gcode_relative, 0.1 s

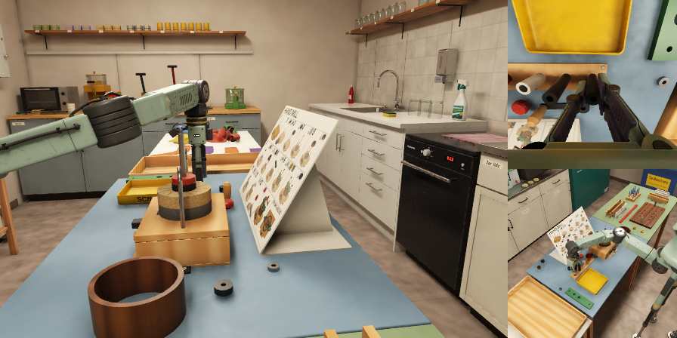R 671 423 63, 0 0 -100, -16 99 0, 18. Base. Camera 882 -630 337, -4 97 -25, 100 3 -1

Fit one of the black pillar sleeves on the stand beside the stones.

G91 G1 X0.3 Y-0.3 Z9.0 A0.0 B0.0 C0.0 S12.0
